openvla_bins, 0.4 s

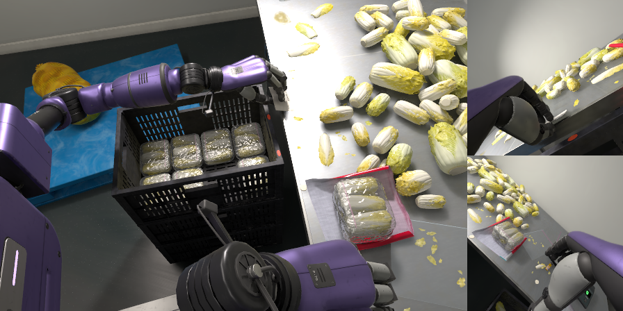R 161 259 665, 11 56 82, 96 -27 5, 168, tips 26 -19 216, 37 182 218, 7 183 219, -22 184 213, -49 181 180. L 164 -223 1320, 65 34 68, -73 51 44, 8, tips 27 -63 218, 37 -95 220, 7 -101 219, -22 -94 213, -48 -97 191. Camera 1822, -11 -56 -82

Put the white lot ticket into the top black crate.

128 128 128 128 128 128 255 128 128 128 128 128 128 128 128 128 128 128 128 128 128 128 128 128 128 128 128 128 0 127 127 128 128 129 128 128 134 128 128 128 128 128 128 128
